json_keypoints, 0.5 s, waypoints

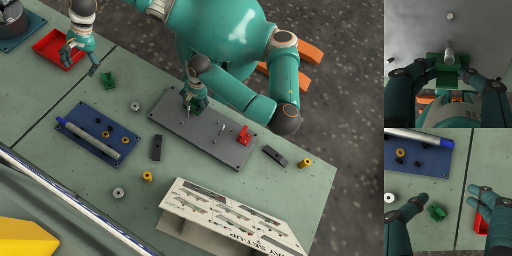R 399 -398 1040, 33 -17 -93, 1 -98 18, 64, tips 0 -42 145, 12 40 147, -12 40 147. L 305 4 921, -1 1 -100, -18 -98 -1, 29, tips 0 23 145, 12 -23 146, -12 -23 147. Camera 803 106 1766, -43 -7 -90, -36 93 9
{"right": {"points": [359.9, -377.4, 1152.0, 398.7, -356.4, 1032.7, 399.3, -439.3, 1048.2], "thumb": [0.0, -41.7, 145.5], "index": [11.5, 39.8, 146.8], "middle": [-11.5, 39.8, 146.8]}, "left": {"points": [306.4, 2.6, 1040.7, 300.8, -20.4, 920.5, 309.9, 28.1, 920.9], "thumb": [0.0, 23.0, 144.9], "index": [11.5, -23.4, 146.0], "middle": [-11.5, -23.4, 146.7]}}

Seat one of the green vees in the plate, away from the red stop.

{"right": {"points": [359.7, -377.3, 1152.1, 398.5, -356.3, 1032.8, 399.2, -439.3, 1048.3], "thumb": [0.0, -41.4, 145.5], "index": [11.5, 40.4, 146.8], "middle": [-11.5, 40.4, 146.8]}, "left": {"points": [305.7, 2.6, 1029.7, 301.6, -13.1, 909.6, 307.9, 21.0, 909.9], "thumb": [0.0, -10.4, 127.7], "index": [11.5, 1.5, 136.2], "middle": [-11.5, 4.5, 135.3]}}
